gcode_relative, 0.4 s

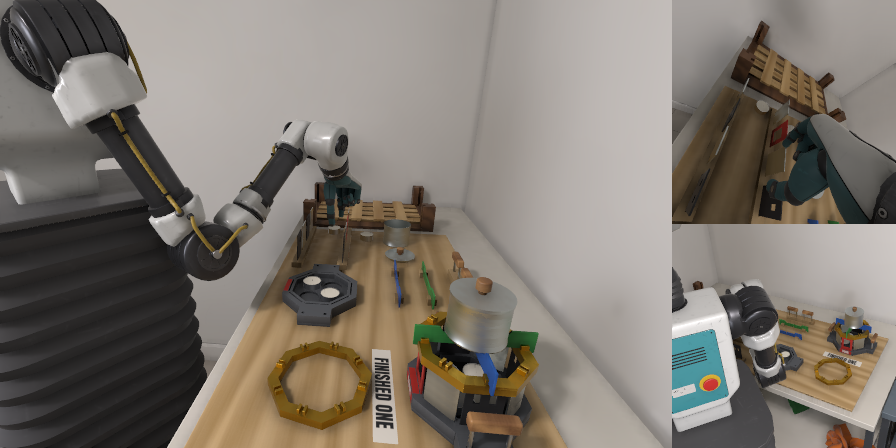R 473 -224 117, 0 1 -100, 92 39 0, 34, tips 15 13 124, 15 80 125, 7 44 74, -10 41 66, -22 39 60. Base. Camera -109 -767 391, 68 64 -35, 69 -73 1

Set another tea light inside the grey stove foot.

G91 G1 X32.1 Y33.6 Z-8.0 A-0.1 B0.2 C16.2 S33.9
